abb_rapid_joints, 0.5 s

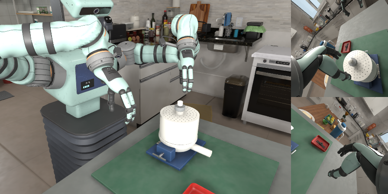R joints 116 80 -84 115 -126 95 -137, 505 -226 252, 0 0 -100, 99 -17 0, 60, tips 12 3 104, 21 75 105, 6 76 105. L joints 88 46 -40 98 112 -104 54, 519 51 251, 1 0 -100, -70 72 0, 62, tips 12 -3 105, 20 -78 106, 6 -77 106. Torso joints 238. Base. Camera 848 -534 491, -59 70 -40, 76 65 0
T_ROB_R: MoveAbsJ [116.4,79.6,-83.9,114.6,-126.5,95.2,-137.0], vmax, fine, tool0;
T_ROB_R: g_MoveTo 60.2;
T_ROB_R: Set_thumb [12.4,2.8,104.2];
T_ROB_R: Set_index [20.6,75.3,104.8];
T_ROB_R: Set_middle [5.6,75.9,105.4];
T_ROB_L: MoveAbsJ [88.3,46.2,-40.0,98.0,112.0,-103.8,54.1], vmax, fine, tool0;
T_ROB_L: g_MoveTo 62.5;
T_ROB_L: Set_thumb [12.3,-2.7,105.1];
T_ROB_L: Set_index [20.0,-78.5,106.1];
T_ROB_L: Set_middle [5.7,-77.0,105.8];
Set_torso [238.0];
Set_base [0.0,0.0,0.0];

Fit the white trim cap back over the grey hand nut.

T_ROB_R: MoveAbsJ [116.2,79.5,-84.0,114.5,-126.5,95.0,-136.9], vmax, fine, tool0;
T_ROB_R: g_MoveTo 60.4;
T_ROB_R: Set_thumb [11.9,3.0,104.2];
T_ROB_R: Set_index [20.5,75.5,104.8];
T_ROB_R: Set_middle [5.7,75.8,105.5];
T_ROB_L: MoveAbsJ [82.1,64.9,-36.4,109.6,115.8,-105.3,65.0], vmax, fine, tool0;
T_ROB_L: g_MoveTo 69.3;
T_ROB_L: Set_thumb [12.4,1.6,104.9];
T_ROB_L: Set_index [20.0,-81.3,105.4];
T_ROB_L: Set_middle [5.6,-80.4,105.6];
Set_torso [239.1];
Set_base [0.0,-0.1,0.0];
